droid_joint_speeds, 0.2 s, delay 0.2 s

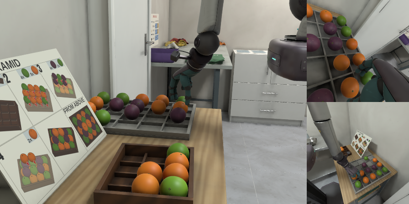R joints 26 50 6 127 35 -37 -9, 415 -174 912, -1 0 -100, 65 -76 0, 65, tips 15 7 125, 24 87 126, 6 87 125, -10 40 66, -21 39 60. Torso joints 830. Base. Camera 306 929 1205, 18 -95 -27, -98 -19 1

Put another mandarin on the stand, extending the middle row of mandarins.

[0.00, 0.07, 0.00, -0.04, -0.03, -0.02, 0.02, 0.43, 0.001, 0.013, 0.000, 0.000, 0.000, 0.000, 0.000, 0.000, 0.000, 0.000, 0.000, 0.000, 0.000, 0.000, 0.000, 0.000, 0.000, 0.000, 0.00]
